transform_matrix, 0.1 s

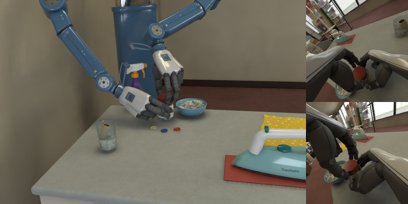R 590 -274 927, 10 81 -57, 99 -12 0, 63, tips 22 24 177, 34 108 178, 9 108 178, -14 61 79, -31 60 72. L 594 -268 987, -1 -1 -100, -100 5 1, 64, tips 21 -23 177, 34 -109 178, 9 -109 178, -14 -57 93, -30 -55 84. Camera 1717 -979 1468, -81 47 -36, 52 85 -5
right matrix: 0.070 0.993 0.095 0.590 0.570 -0.118 0.813 -0.274 0.819 -0.002 -0.574 0.927; gripper: 0.063; thumb: 0.022 0.024 0.177; index: 0.034 0.108 0.178; middle: 0.009 0.108 0.178; ring: -0.014 0.061 0.079; little: -0.031 0.060 0.072
left matrix: -0.051 -0.999 -0.012 0.594 -0.999 0.051 -0.012 -0.268 0.013 0.011 -1.000 0.987; gripper: 0.064; thumb: 0.021 -0.023 0.177; index: 0.034 -0.109 0.178; middle: 0.009 -0.109 0.178; ring: -0.014 -0.057 0.093; little: -0.030 -0.055 0.084

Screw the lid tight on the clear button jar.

right matrix: 0.071 0.993 0.095 0.589 0.571 -0.118 0.813 -0.274 0.818 -0.003 -0.575 0.926; gripper: 0.048; thumb: 0.023 0.062 0.168; index: 0.032 0.088 0.175; middle: 0.008 0.089 0.172
left matrix: 0.335 -0.942 -0.007 0.592 -0.942 -0.335 0.005 -0.267 -0.007 0.005 -1.000 0.986; gripper: 0.062; thumb: 0.021 -0.025 0.176
